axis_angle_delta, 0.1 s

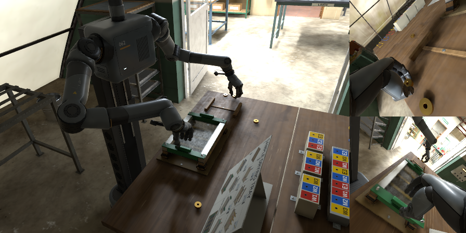R 413 -56 136, 0 0 -100, -23 97 0, 40, tips 17 18 124, 26 75 124, 6 75 124, -15 75 121. L 336 612 25, 1 1 -100, -98 19 -1, 18, tips 16 -31 123, 25 -65 124, 6 -65 124, -13 -40 60. Base. Camera 991 -745 893, -54 62 -57, 78 63 -6

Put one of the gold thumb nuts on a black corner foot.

right position: 0.0 0.0 0.0; gripper: 4.0; thumb: 0.0 0.0 0.0; index: 0.0 0.0 0.0; middle: 0.0 -0.1 0.0; ring: 0.0 0.0 0.0
left position: 0.9 -2.8 1.5; rotation: 0.00 0.00 1.00 3.5; gripper: 0.3; thumb: 0.4 -2.7 -1.1; index: -0.1 1.5 -0.5; middle: 0.0 1.5 -0.6; ring: 0.0 -0.1 -0.2
base: 0.0 0.0 0.0
